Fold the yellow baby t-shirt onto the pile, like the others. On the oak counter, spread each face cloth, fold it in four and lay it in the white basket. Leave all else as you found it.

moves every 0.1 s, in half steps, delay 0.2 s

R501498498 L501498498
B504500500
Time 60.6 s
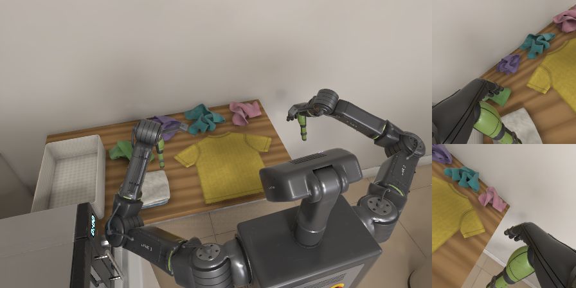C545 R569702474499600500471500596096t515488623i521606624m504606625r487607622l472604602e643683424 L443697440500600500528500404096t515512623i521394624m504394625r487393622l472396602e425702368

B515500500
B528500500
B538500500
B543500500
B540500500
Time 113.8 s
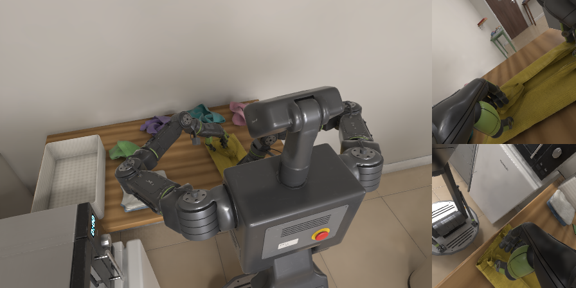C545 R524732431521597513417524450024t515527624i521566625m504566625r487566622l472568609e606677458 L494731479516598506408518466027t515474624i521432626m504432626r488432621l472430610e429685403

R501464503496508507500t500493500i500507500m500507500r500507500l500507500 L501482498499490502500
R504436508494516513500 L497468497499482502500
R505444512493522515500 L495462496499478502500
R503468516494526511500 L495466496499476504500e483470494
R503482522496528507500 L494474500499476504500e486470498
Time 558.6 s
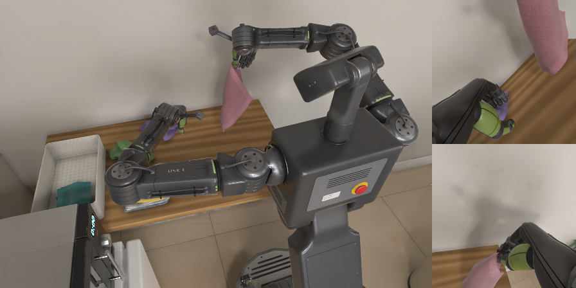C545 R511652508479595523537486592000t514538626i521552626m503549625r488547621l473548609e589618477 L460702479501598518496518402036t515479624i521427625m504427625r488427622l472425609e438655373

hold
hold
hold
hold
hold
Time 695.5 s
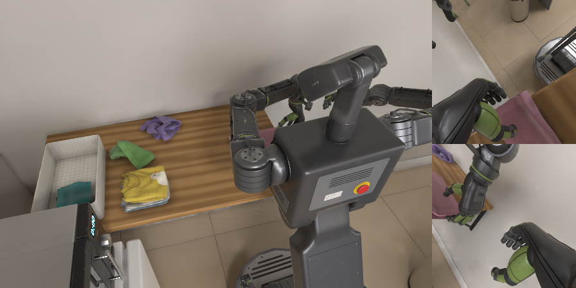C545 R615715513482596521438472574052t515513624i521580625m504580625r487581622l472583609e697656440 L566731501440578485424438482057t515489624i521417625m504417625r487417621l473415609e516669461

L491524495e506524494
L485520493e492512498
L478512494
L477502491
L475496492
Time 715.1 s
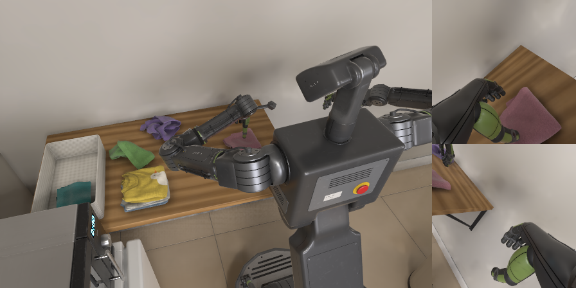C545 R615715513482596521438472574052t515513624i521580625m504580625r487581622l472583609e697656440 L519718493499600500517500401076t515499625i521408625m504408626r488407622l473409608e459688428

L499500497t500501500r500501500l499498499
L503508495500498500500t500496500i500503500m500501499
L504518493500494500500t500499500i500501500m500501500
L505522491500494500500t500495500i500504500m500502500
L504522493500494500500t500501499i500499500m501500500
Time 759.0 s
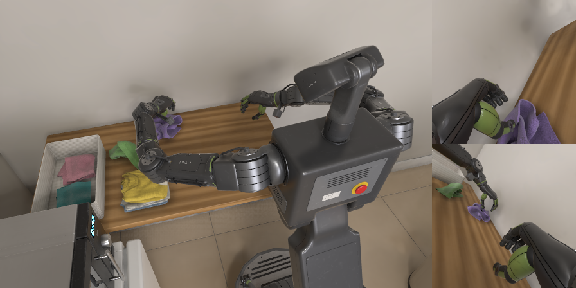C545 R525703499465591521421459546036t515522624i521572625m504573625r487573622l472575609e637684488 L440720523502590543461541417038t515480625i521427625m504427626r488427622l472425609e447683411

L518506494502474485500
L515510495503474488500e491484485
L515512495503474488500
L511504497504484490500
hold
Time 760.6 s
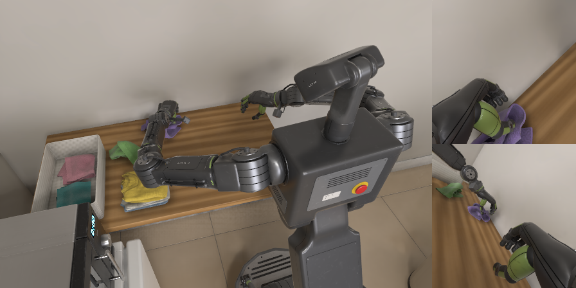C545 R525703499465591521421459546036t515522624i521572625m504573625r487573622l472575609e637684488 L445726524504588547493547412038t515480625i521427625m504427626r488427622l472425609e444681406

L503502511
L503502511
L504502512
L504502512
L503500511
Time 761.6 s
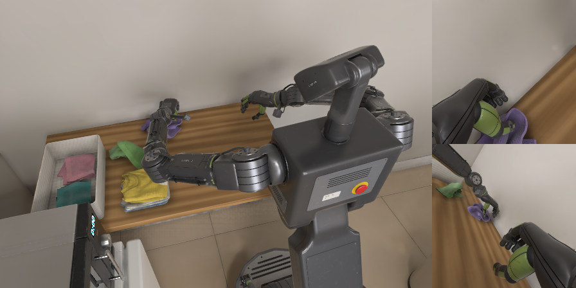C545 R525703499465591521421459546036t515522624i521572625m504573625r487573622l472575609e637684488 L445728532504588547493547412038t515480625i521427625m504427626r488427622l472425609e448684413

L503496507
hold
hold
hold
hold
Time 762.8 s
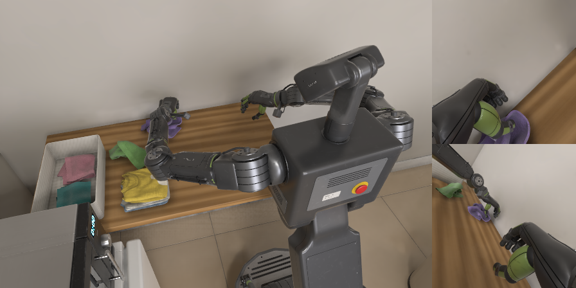C545 R525703499465591521421459546036t515522624i521572625m504573625r487573622l472575609e637684488 L445728534504588547493547412038t515480625i521427625m504427626r488427622l472425609e450685416

L501502491t500494500i500505500m500506500r500505500l501505500
L502502492t500495500i500505500m500506500r500505500l500505500
L505502491t500495500i500505500m500506500r500505500l500505500
L504500490t500495500i500505500m500506500r500505500l500505500
L502502492t499494500i500505500m500506500r500505500l500505500
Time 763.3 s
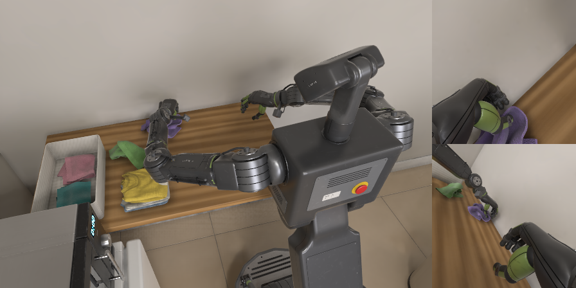C545 R525703499465591521421459546036t515522624i521572625m504573625r487573622l472575609e637684488 L444730532503588547493547412018t516469625i521436625m504438626r488436622l472435609e450686414

L502502492t499494500i500505500m500506500r500505500l500505500
L502502492t500494500i500505500m500506500r500505500l500505500
L502500492t500494500i500505500m500506500r500505500l500505500
Lt500493499i500506500m500506499r500505500l500505500
L504498498t500492499i500506500m500507499r500505500l500505500
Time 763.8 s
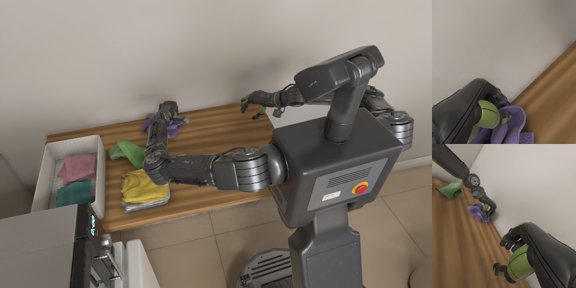C545 R525703499465591521421459546036t515522624i521572625m504573625r487573622l472575609e637684488 L444731530504588547493547412002t515462625i521443626m504447626r488443622l472443609e449686413

L504498498t500495499i500507499r500505500l500505500
L504498498t500495498m500504498r500506500l501504500
L504498498t501485495i499508497m501506496
Lt502477492i498511496m501508496
Lt502472490i498514495m501509496
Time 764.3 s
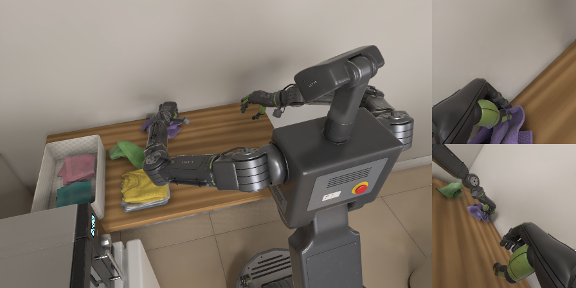C545 R525703499465591521421459546036t515522624i521572625m504573625r487573622l472575609e637684488 L444731530504588547493547412000t515463626i522448626m503450627r488452622l472450609e449687412

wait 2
Lm501509495
L503494499
R506496499499498502500 L503478495498498503500
R508496498498498503500 L505462491497496505500e481456493
R509496496496498502500 L506454490499494506500
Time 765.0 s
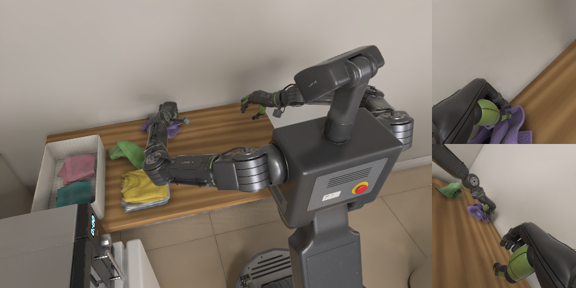C545 R525703499465591521421459546036t515522624i521572625m504573625r487573622l472575609e637684488 L444731530504588547493547412000t515461626i521448626m503450627r488453622l473451609e449687412

R509496496496498502500 L507456488497494505500
R508494498498500503500 L509456489497494505500
R508496498497500505500 L509456489497494505500
R508496498495498504500 L507456488497494505500
R508496498496498502500 L509456489496494507500
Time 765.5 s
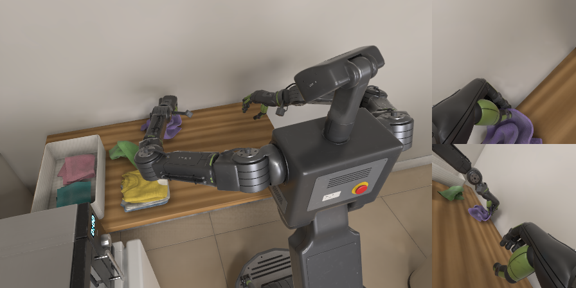C545 R527703498462591518422458546036t515522624i521572625m504573625r487573622l472575609e640684487 L445721528497589545495544411000t515461626i521448626m503450627r488453622l473451609e444677409

R508494498498498503500 L509454489498492508500
R509496496498498503500 L510456487498492508500
R509496496496498502500 L510456487496494507500
R508496498496498502500 L510456487496494507500
R508496498498498503500 L510456487496494507500
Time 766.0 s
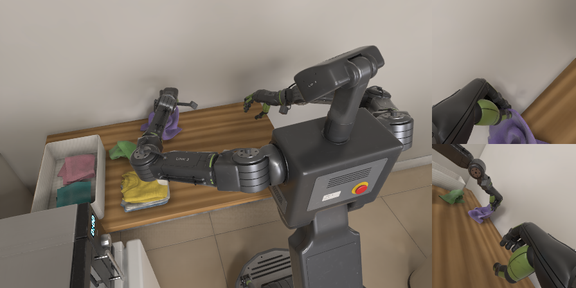C545 R528702498459590514422457546036t515522624i521572625m504573625r487573622l472575609e643684487 L446709525488590541498542409000t515461626i521448626m503450627r488453622l473451609e442674406

R508498498498498503500 L512458488496494507500
R508496498496498502500 L512458488496494507500
R508496498495500504500 L513458487496492507500
R508494498497500505500 L513456487496492507500
R509496496498498503500 L513456487496494507500e499478506
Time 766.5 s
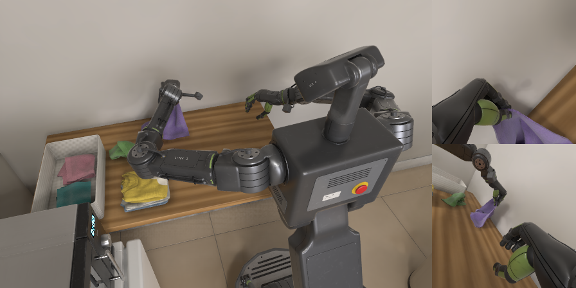C545 R530702498457590511422457546036t515522624i521572625m504573625r487573622l472575609e645684486 L448698522480591537501538407000t515461626i521448626m503450627r488453622l473451609e442670406

R509496496496498502500e510492499 L516460486496494507500
R508496498496498502500e510490499 L514460485496494507500
R508494498498498503500 L514460485496494507500
R508496498498498503500 L514462485496494507500
R508496498498498503500 L517462484497496505500
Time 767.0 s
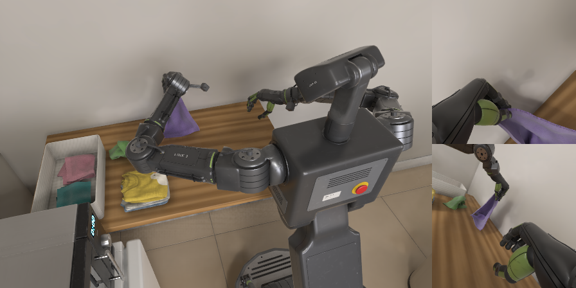C545 R531701497454588507423456547036t515522624i521572625m504573625r487573622l472575609e648683485 L451687518472591532505535406000t515461626i521448626m503450627r488453622l473451609e441665407

R508496498496500502500 L517462484497496505500
R509496496495500504500 L517462484496494507500
R508496498497498505500 L519462484496494507500
R508496498498498503500 L522462483496494507500
R508496498496498502500 L522464483497496505500
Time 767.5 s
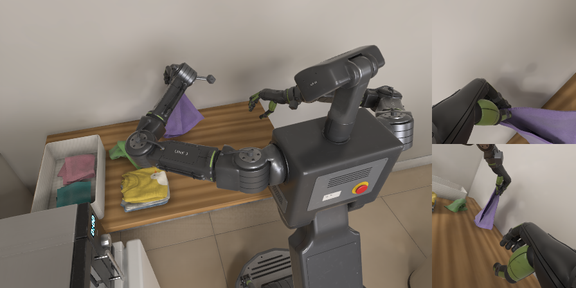C545 R533700497451587504424455547036t515522624i521572625m504573625r487573622l472575609e651683484 L454678514465590527508532405000t515461626i521448626m503450627r488453622l473451609e442661409

R507496497496498502500 L522464483497496505500
R507496497498498503500 L520464482496494507500
R507496497498498503500 L523464481496494507500
R508496498496498502500 L525466482497496505500
R508496498496498502500 L526466481495496504500
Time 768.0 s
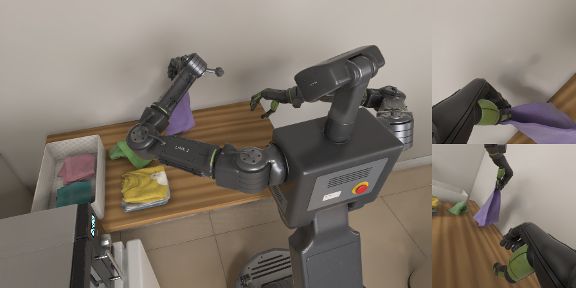C545 R534699497448586500424454547036t515522624i521572625m504573625r487573622l472575609e654682483 L459668509459588522511529405000t515461626i521448626m503450627r488453622l473451609e443657413

R508496498498500503500 L526466481494494506500
R509496496498500503500 L526468481496494507500
R508496495496498502500 L529468480496496507500
R507496497495498504500 L529466480497496505500
R506496499 L526470481497494505500
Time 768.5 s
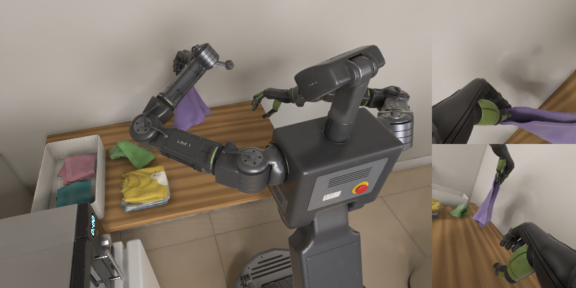C545 R536699496446584498425454547036t515522624i521572625m504573625r487573622l472575609e656681482 L465660505454587517514526404000t515461626i521448626m503450627r488453622l473451609e445652418

R506496499499498502500 L517482487
hold
hold
hold
L499496497
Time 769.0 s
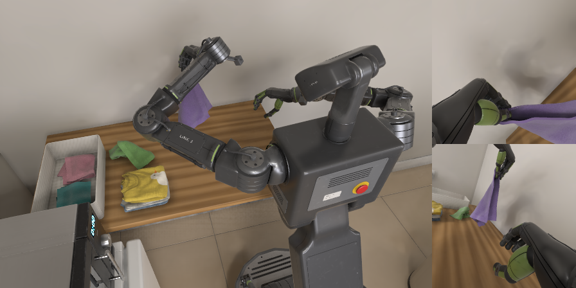C545 R537698496444583495425453547036t515522624i521572625m504573625r487573622l472575609e658681481 L471654501450585513516524404000t515461626i521448626m503450627r488453622l473451609e448648421

R500498496
hold
R500498496
hold
hold
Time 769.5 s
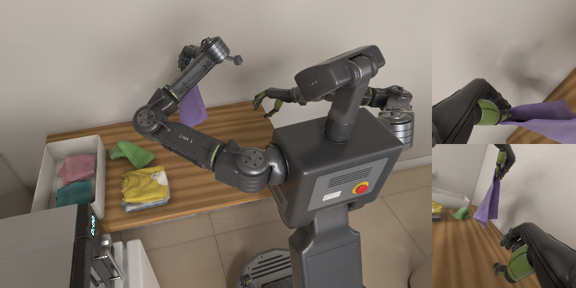C545 R537698496444583494425453547036t515522624i521572625m504573625r487573622l472575609e658681481 L470654501450586513516524404000t515461626i521448626m503450627r488453622l473451609e448648421

hold
hold
hold
hold
hold
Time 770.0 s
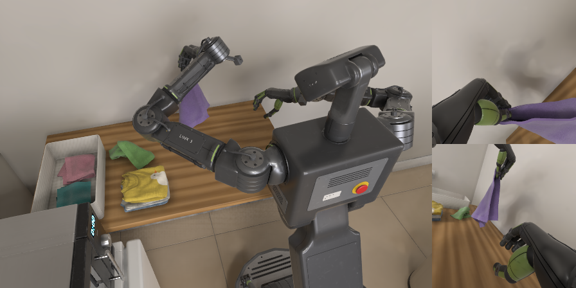C545 R537698496444583494425453547036t515522624i521572625m504573625r487573622l472575609e658681481 L470654501450586513516524404000t515461626i521448626m503450627r488453622l473451609e448648421

hold
hold
hold
hold
hold
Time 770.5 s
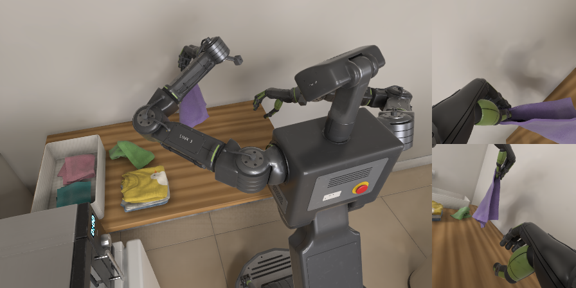C545 R537698496444583494425453547036t515522624i521572625m504573625r487573622l472575609e658681481 L470654501450586513516524404000t515461626i521448626m503450627r488453622l473451609e448648421

hold
hold
hold
hold
hold
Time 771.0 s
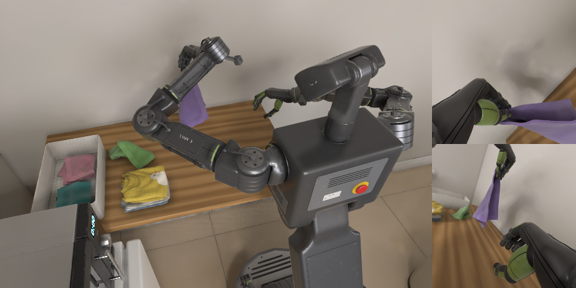C545 R537698496444583494425453547036t515522624i521572625m504573625r487573622l472575609e658681481 L470654501450586513516524404000t515461626i521448626m503450627r488453622l473451609e448648421

hold
hold
hold
hold
hold
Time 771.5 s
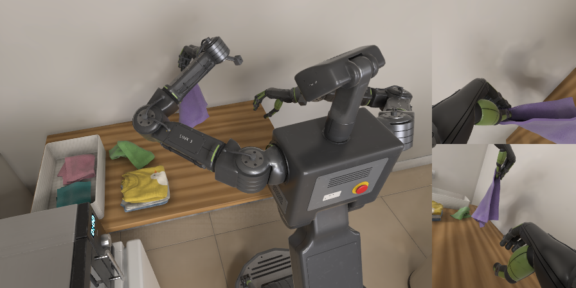C545 R537698496444583494425453547036t515522624i521572625m504573625r487573622l472575609e658681481 L470654501450586513516524404000t515461626i521448626m503450627r488453622l473451609e448648421

hold
hold
hold
hold
hold
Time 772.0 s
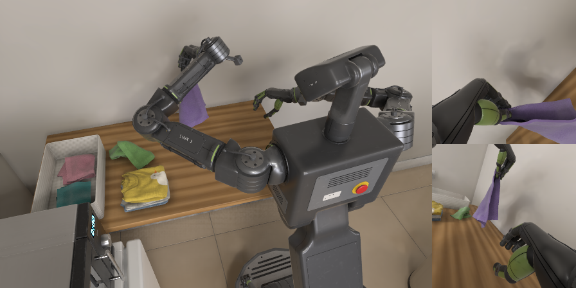C545 R537698496444583494425453547036t515522624i521572625m504573625r487573622l472575609e658681481 L470654501450586513516524404000t515461626i521448626m503450627r488453622l473451609e448648421

hold
hold
hold
hold
hold
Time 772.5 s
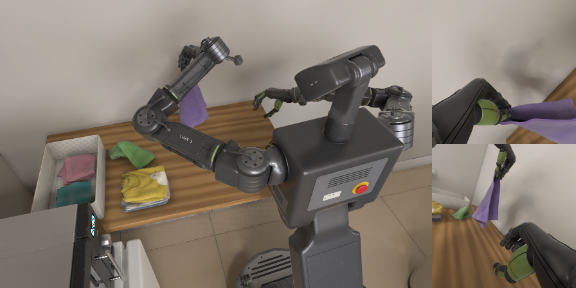C545 R537698496444583494425453547036t515522624i521572625m504573625r487573622l472575609e658681481 L470654501450586513516524404000t515461626i521448626m503450627r488453622l473451609e448648421

hold
hold
hold
hold
hold
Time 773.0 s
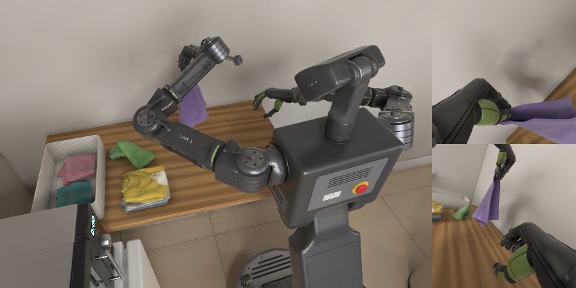C545 R537698496444583494425453547036t515522624i521572625m504573625r487573622l472575609e658681481 L470654501450586513516524404000t515461626i521448626m503450627r488453622l473451609e448648421

hold
hold
hold
hold
hold
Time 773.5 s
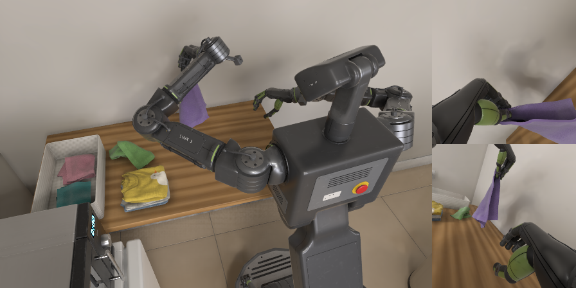C545 R537698496444583494425453547036t515522624i521572625m504573625r487573622l472575609e658681481 L470654501450586513516524404000t515461626i521448626m503450627r488453622l473451609e448648421

R496492507491510504500r500498500l500499500
R492486516483518508500t500504500i500498500m500499500
R491486518479518511500t500499500i500499500m501500500l500499500
R488486519479518511500t500505499i500497499m500498499
R485486517478520510500t500499500i500501500m500498500
R483486516479520508500i500501500
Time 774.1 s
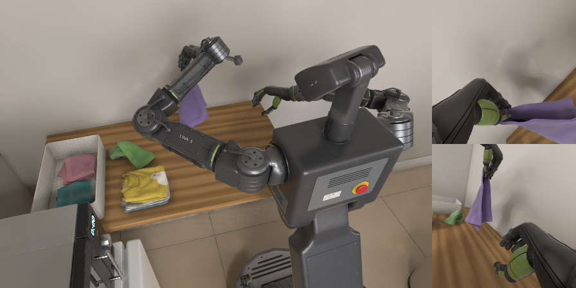C545 R535696499440579491433455559033t515523624i521571625m504573625r487572622l472574609e656684481 L470654501450586513516524404000t515461626i521448626m503450627r488453622l473451609e448648421

R483488513480520509500
R482488515480520509500
R482490515479518511500
R480490514479518511500
R478492512480520509500
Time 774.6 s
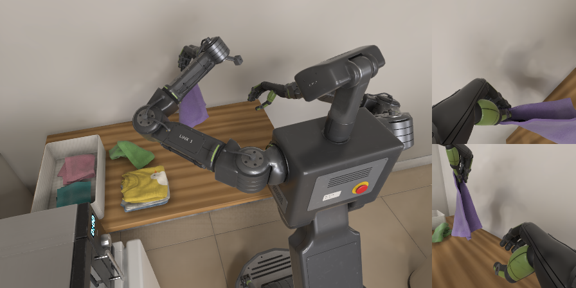C545 R530693503431571488449465579033t515523624i521571625m504571625r487571622l472574609e649690482 L470654501450586513516524404000t515461626i521448626m503450627r488453622l473451609e448648421

R477492511480520509500
R477494511480520509500e463516503
R477494511479520511500 Le499494497
R475494510479518511500
R473496509480518509500
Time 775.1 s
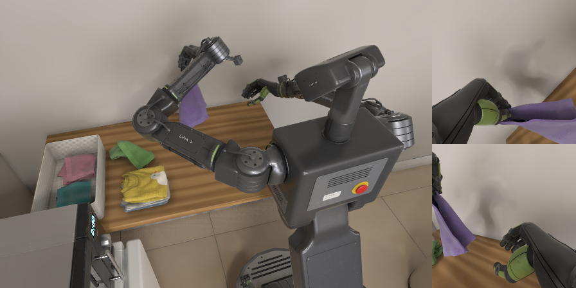C545 R523691508423562487468478592033t515523624i521571625m504571625r487571622l472574609e640696482 L470654501450586513516524404000t515461626i521448626m503450627r488453622l473451609e448648421

R475496510480520509500
R475498510480518509500
R472498511483506508500
R471498513489494507500 L504498498
R468500513494482506500
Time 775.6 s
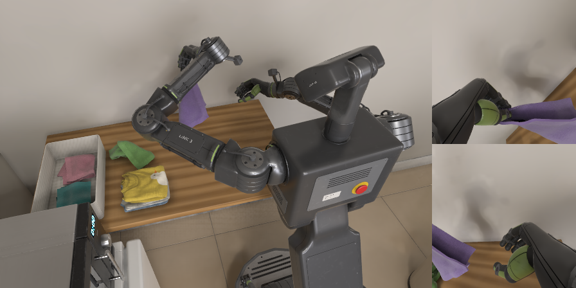C545 R515690511415552490486495599033t515523624i521571625m504571625r487571622l472574609e628701481 L470654501450586513516524404000t515461626i521448626m503450627r488453622l473451609e447647421

R465502516498474503500
R460502515498470503500
R458502514497470505500
R458502512499470506500
R455504508500470504500
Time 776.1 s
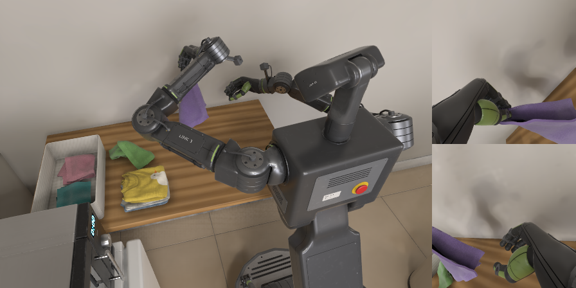C545 R505691515417547471468501595033t515523624i521571625m504571625r487571622l472574609e622696484 L470654501450586513516524404000t515461626i521448626m503450627r488453622l473451609e447647421

R456504503500472504500
R456504494500474504500
R459510482500484504500e452494494
R465516474
R482510480
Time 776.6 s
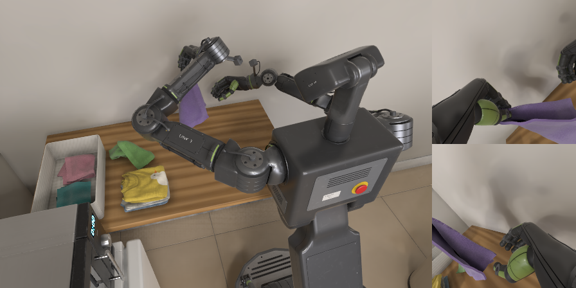C545 R492692516425543449444501583033t515523624i521571625m504571625r487571622l472574609e609690486 L470654501450586513516524404000t515461626i521448626m503450627r488453622l473451609e447647421

R498502492500500500500
R504498498
hold
hold
hold
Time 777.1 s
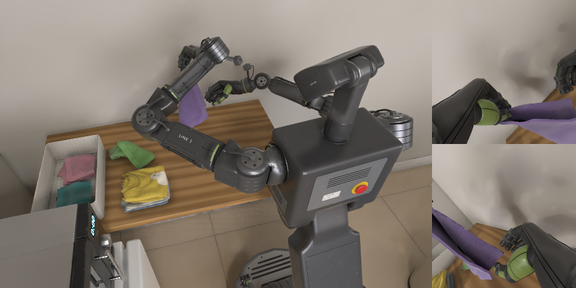C545 R487695512426542447442500581033t515523624i521571625m504571625r487571622l472574609e605690485 L470654501450586513516524404000t515461626i521448626m503450627r488453622l473451609e447647421

hold
R506496499
hold
hold
hold
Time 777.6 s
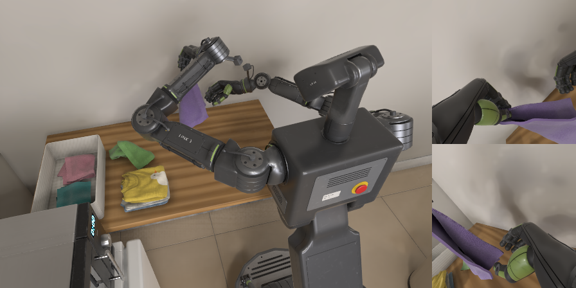C545 R487695513426542447442500581033t515523624i521571625m504571625r487571622l472574609e605690485 L470654501450586513516524404000t515461626i521448626m503450627r488453622l473451609e447647421

hold
hold
hold
hold
hold
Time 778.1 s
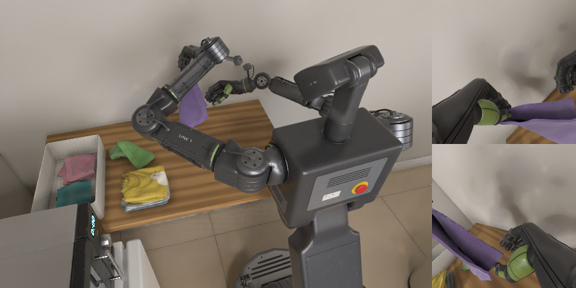C545 R487695513426542447442500581033t515523624i521571625m504571625r487571622l472574609e605690485 L470654501450586513516524404000t515461626i521448626m503450627r488453622l473451609e447647421

hold
hold
hold
hold
hold
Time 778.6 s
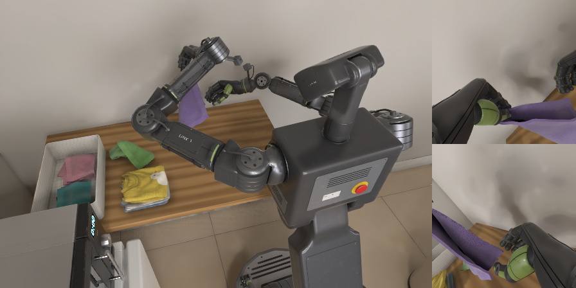C545 R487695513426542447442500581033t515523624i521571625m504571625r487571622l472574609e605690485 L470654501450586513516524404000t515461626i521448626m503450627r488453622l473451609e447647421

hold
hold
hold
R496502495
R488506493
R486506492
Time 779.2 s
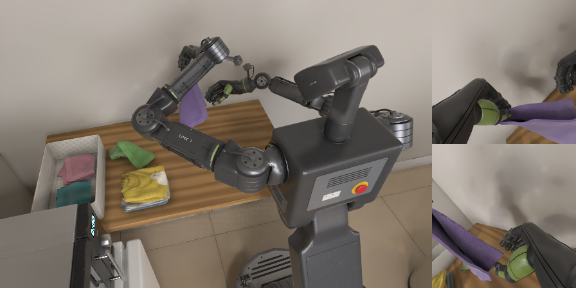C545 R487695513426542447442500581033t515523624i521571625m504571625r487571622l472574609e605690485 L470654501450586513516524404000t515461626i521448626m503450627r488453622l473451609e447647421

R486506492
R486506492
R486506492
R486506492
R488506493
